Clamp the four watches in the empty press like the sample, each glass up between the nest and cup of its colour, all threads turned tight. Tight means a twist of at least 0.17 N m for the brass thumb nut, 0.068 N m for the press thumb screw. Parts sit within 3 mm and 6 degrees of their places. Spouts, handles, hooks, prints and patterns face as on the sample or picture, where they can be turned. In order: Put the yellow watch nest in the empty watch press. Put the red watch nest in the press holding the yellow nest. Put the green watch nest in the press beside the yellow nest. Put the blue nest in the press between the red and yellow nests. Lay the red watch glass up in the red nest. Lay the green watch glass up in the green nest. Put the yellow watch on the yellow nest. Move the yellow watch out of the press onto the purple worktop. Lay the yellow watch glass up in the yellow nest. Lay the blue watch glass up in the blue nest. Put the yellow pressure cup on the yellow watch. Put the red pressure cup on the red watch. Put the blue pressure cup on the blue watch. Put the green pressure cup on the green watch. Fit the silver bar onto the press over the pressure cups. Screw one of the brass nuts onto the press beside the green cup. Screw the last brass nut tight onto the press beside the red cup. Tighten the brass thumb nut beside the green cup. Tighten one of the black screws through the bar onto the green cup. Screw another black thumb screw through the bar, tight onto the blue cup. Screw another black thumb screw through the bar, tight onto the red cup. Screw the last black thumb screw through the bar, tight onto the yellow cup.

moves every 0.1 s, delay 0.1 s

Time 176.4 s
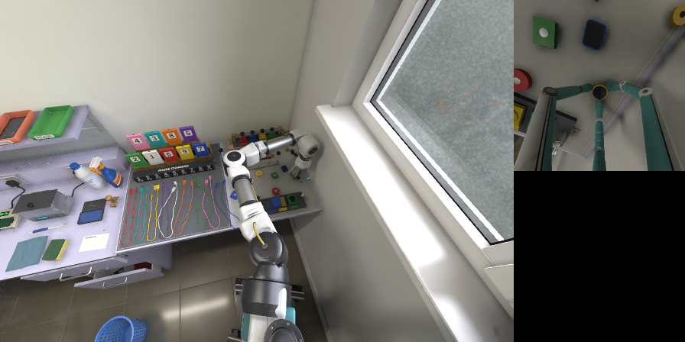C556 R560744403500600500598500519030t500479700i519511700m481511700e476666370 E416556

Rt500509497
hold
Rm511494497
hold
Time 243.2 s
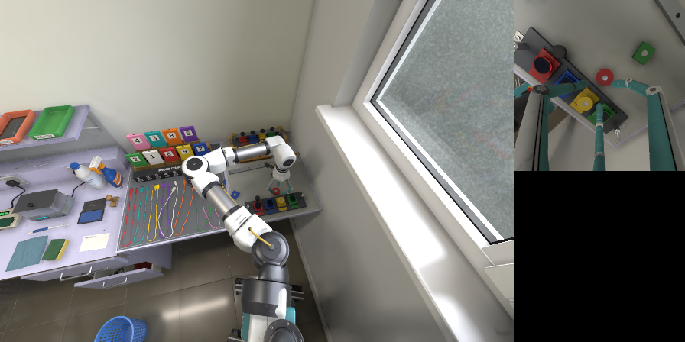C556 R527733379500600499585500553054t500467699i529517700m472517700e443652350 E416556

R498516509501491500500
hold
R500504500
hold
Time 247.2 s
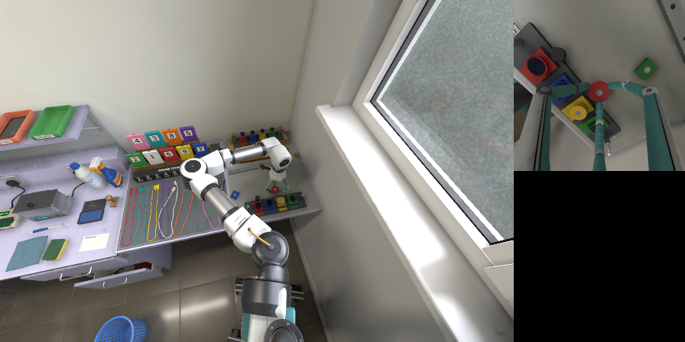C556 R522735378500600500581500559040t500473699i523513700m478513699e439652346 E416556

R454492454
R452496452
R455498454
R464501463
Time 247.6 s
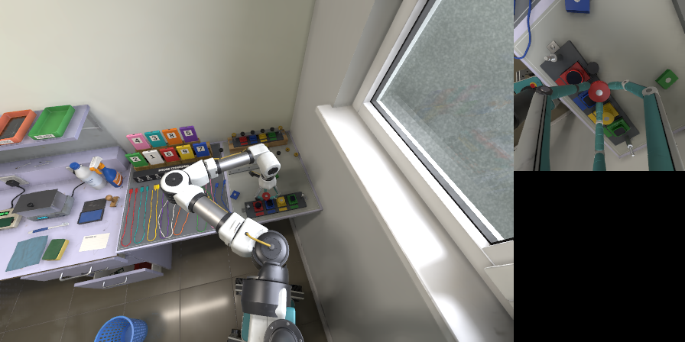C556 R508733364501600501581499559040t500473699i523513700m478513699e426650329 E416556

R475503473
R486505484
R494505492
hold
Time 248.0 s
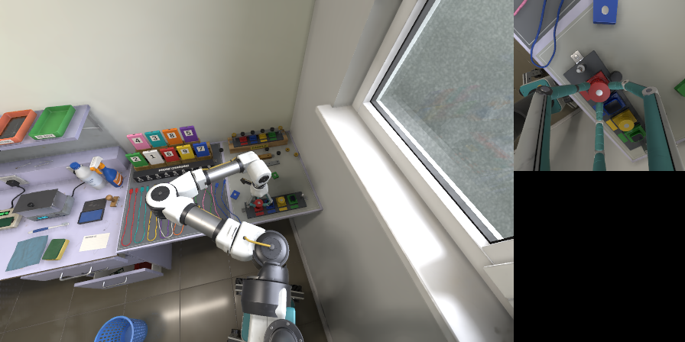C556 R502734358500600500581500559040t500473699i523513700m478513699e421650320 E416556

hold
Rm508493498
hold
hold
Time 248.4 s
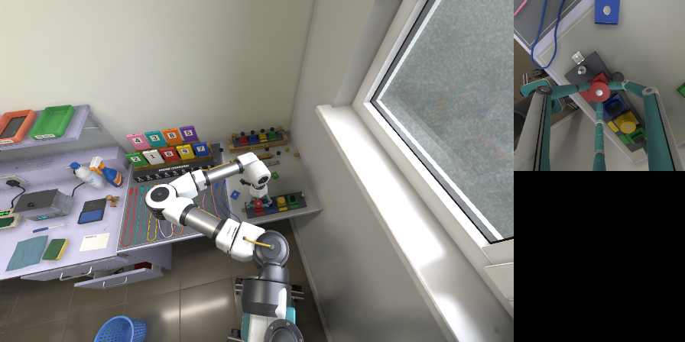C556 R502735357500600500581500559040t500473699i522513700m477513699e421650320 E416556

R501502499
R501504499
R501505499
R501504499
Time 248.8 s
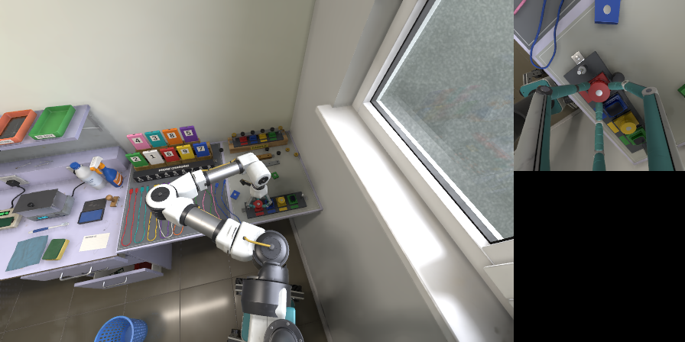C556 R502736357500600500581500559040t500473699i522513700m477513700e421651320 E416556

R501503499
R501502499
R500502499
Rt500505499i494496498m507496498
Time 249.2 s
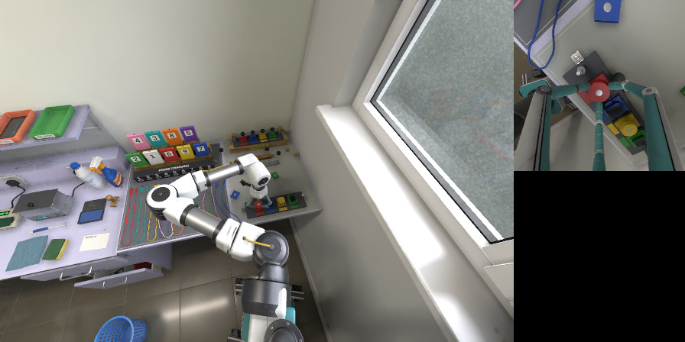C556 R502737357500600500581500559040t500473699i522513700m477513700e421652320 E416556

R500501499t500502500i498499500m502499500
Rt500499500i501500500m499500500
Rt500499500i501501500m499500500
R501499499t500498500i502501500m498501500
Rt500498500i502501500m498501500
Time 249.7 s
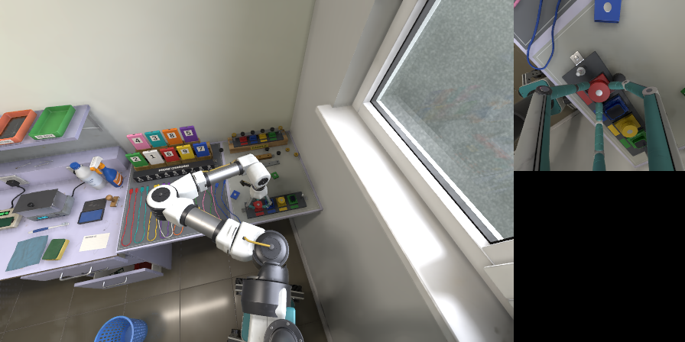C556 R501738357500600500581500559045t500471699i524514700m475514700e421652320 E416556

hold
Ri502501500
Rm499501500
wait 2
R501494499
R501487499
R501474499
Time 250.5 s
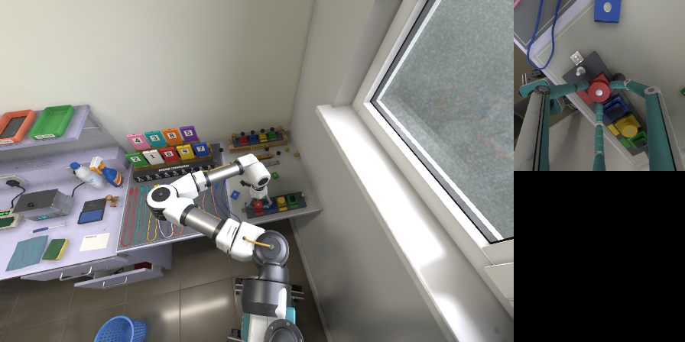C556 R502737357500600500581500559048t500470699i526515700m473515700e421651320 E416556

R500463499500499500500t500497500i502501500m498501500
R496463501500497500500t500496500i503502500m498502500
R489470505500493500500t500497500
R475482513500487500500
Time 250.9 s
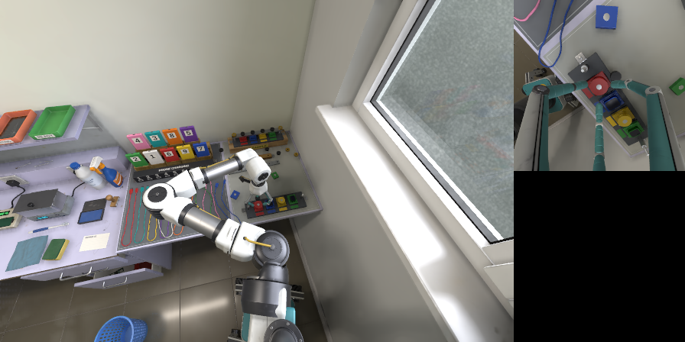C556 R500726358500600500579500561054t500466699i529517700m471517700e421646318 E416556

R460491522500482500500
R445496530500478500500
R436499535500477501500
R437505535500476501500
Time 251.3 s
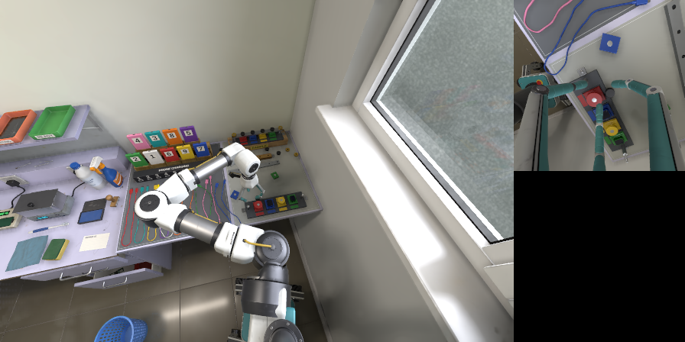C556 R486724366501600500564500576055t500466699i529517700m471517700e418646308 E416556

R443514531501477501500
R458526522501482501500e496514491
R473534514501487500500e498518497
R487532506
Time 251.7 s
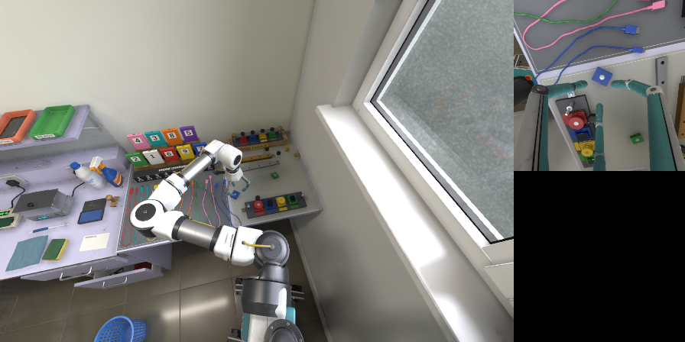C556 R471731375500600500547500588055t500466699i529517700m471517700e416649304 E416556

R495523503
R499513500
hold
hold
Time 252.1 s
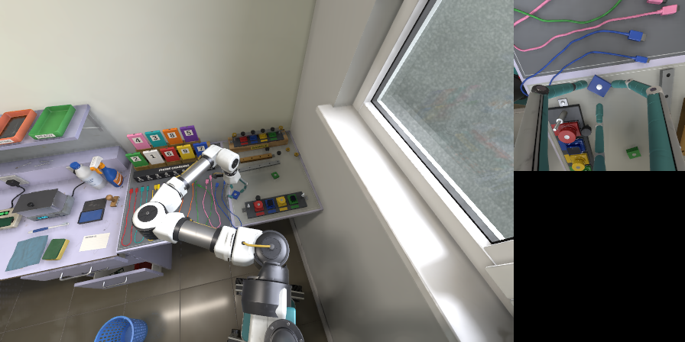C556 R469737376500600500544500590055t500466699i529517700m471517700e416652304 E416556

hold
hold
R501504499
R501509499500500501500
R501514499
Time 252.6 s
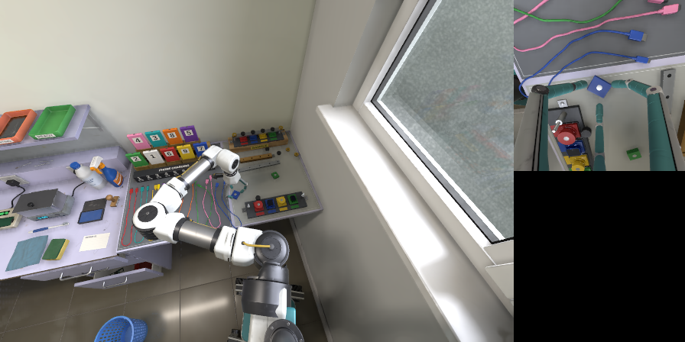C556 R469738376500600500544500590055t500466699i529517700m471517700e416653304 E416556

R501516499
R501514499
R501511499
hold
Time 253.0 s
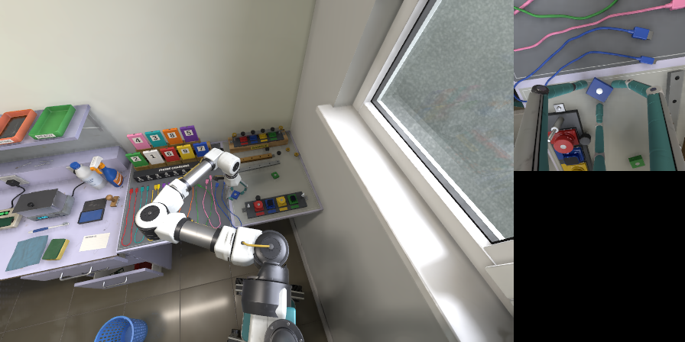C556 R469743376500600500544500590055t500466699i529517700m471517700e417655305 E416556

hold
hold
Rt500502500i497498500m503498500
Rt500505500i495497500m505497500
hold
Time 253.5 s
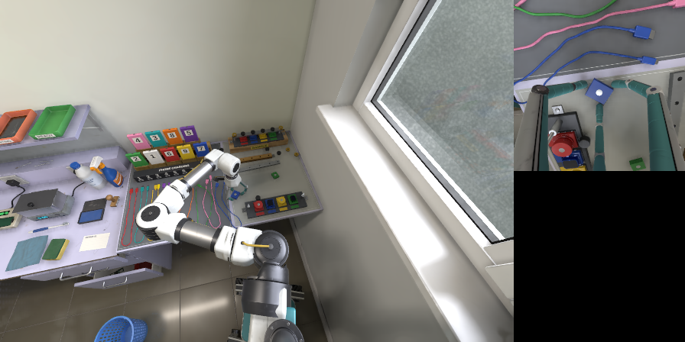C556 R469744376500600500544500590052t500467699i528516700m473516700e417656305 E416556

Rt500505500i495497500m505497500
Rt500505500i495497499m505497499
Rt500501500i499499499m502499499
Rt500504499i493496498m507496498
Rt500506498i490494497m510494497
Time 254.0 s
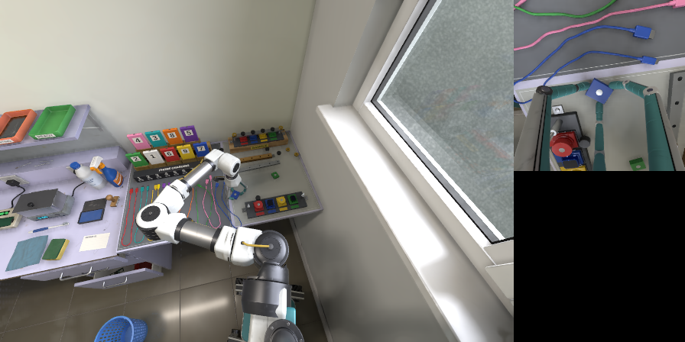C556 R469744376500600500544500590044t500472700i525514700m476514700e417656305 E416556

hold
hold
R504493498500497500500
R510486496500495500500i490496498
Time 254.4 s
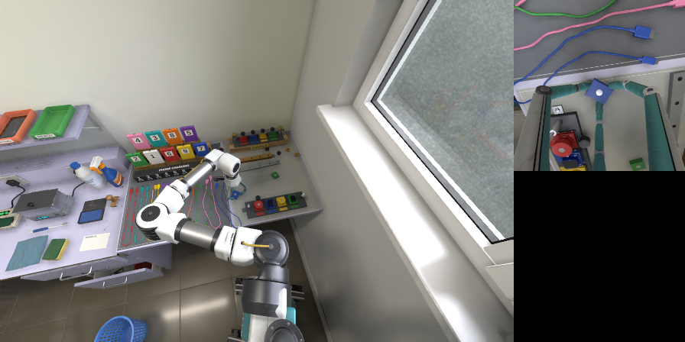C556 R469744376500600500544500590042t500473699i524513699m477513699e417656305 E416556

R524472492500489500500
R539461487500483500500
R555461482500478500500
R567469478500476500500
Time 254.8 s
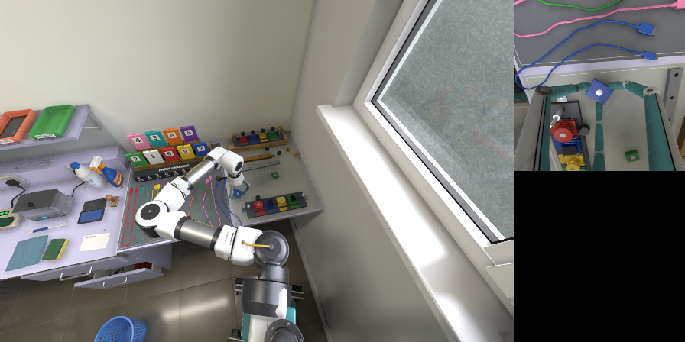C556 R477736373500600500533500595042t500473699i524514699m476513699e418651308 E416556

R573481476500475500500e517490546
R576490475500475499500i491495498m510496498
R574496475500475499500
R569499476500475499500
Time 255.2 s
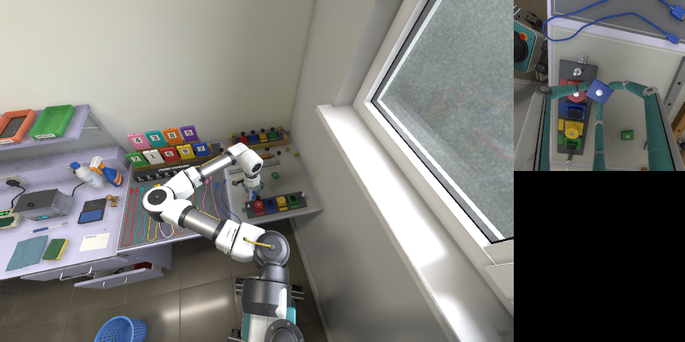C556 R499730367499600500507500600042t500473699i524514700m476513700e424649324 E416556

R555504481500478500500
R540509486500481500500
R523512491
R512511495500493499500
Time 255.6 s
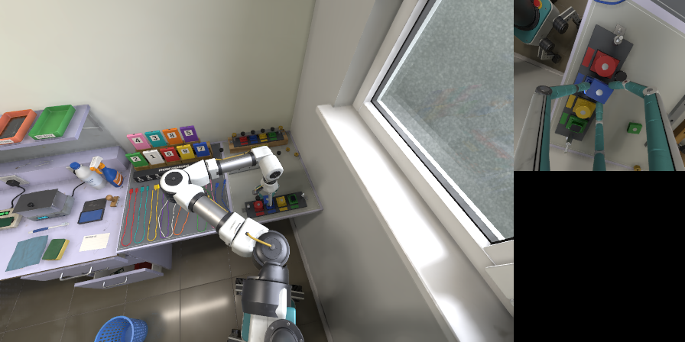C556 R515732361499600500484499599042t500473699i524514700m477514700e431649337 E416556

R505507497
R502503498500499499500
hold
hold
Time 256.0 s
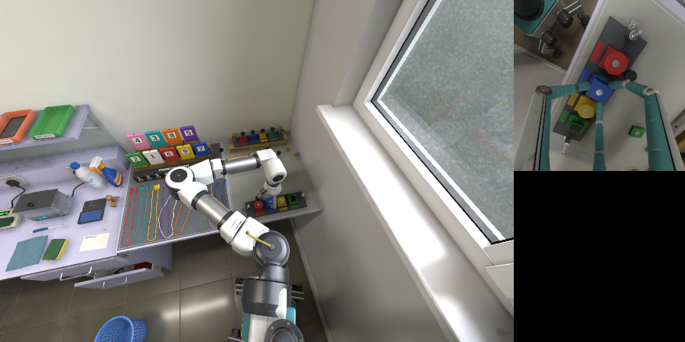C556 R517734360500600500480500598042t500473699i524514700m477514700e432651337 E416556

hold
R501502499
R501504500
R501505500
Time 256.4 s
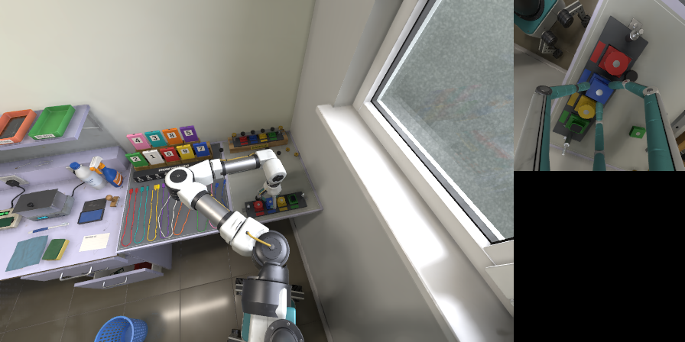C556 R517735360500600500480500598042t500473699i524514700m477514700e432651337 E416556

R501504500i490496497
R501503499
R501502499
R501502499
